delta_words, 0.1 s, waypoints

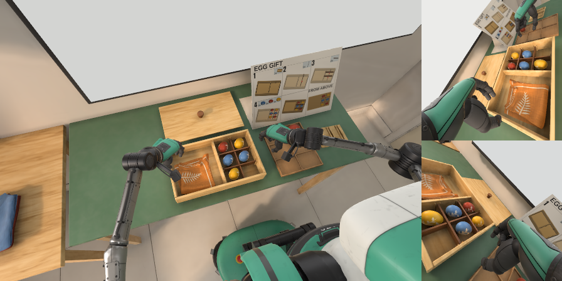R 241 804 399, -7 100 3, -67 -6 74, 33, tips 15 14 124, 15 79 126, 6 44 74, -10 40 65, -22 40 58. L -125 736 301, 0 100 0, -46 0 -89, 42, tips 15 -18 124, 24 -75 125, 7 -75 125, -10 -40 66, -21 -39 60. Base. Camera 909, 1 89 46, 100 -1 0

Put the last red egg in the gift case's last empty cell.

R right 25 down 1 away 21 cw 4 tipright 1 open 1t500500500i500500500m500500500r500500501l500500500 L right 0 open 1t500500500i500501500r500500500l501500499 B500500500
